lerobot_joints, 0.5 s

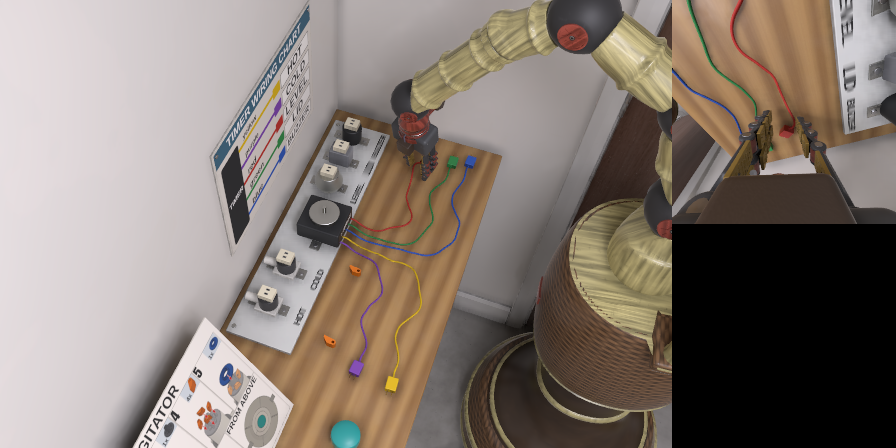R joints 15 16 40 90 -24 39 -62, 527 -201 52, -10 -24 -97, 92 -39 0, 38. Torso joints 200. Camera 416 908 1385, 15 -55 -82, -96 -27 0
{"j1.pos": 14.5, "j2.pos": 15.6, "j3.pos": 40.0, "j4.pos": 89.9, "j5.pos": -24.1, "j6.pos": 38.9, "j7.pos": -62.0, "grip.pos": 29, "t1.pos": 200.4}

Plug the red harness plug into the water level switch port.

{"j1.pos": 17.6, "j2.pos": 18.6, "j3.pos": 38.3, "j4.pos": 85.8, "j5.pos": -19.7, "j6.pos": 44.9, "j7.pos": -51.0, "grip.pos": 29, "t1.pos": 200.4}
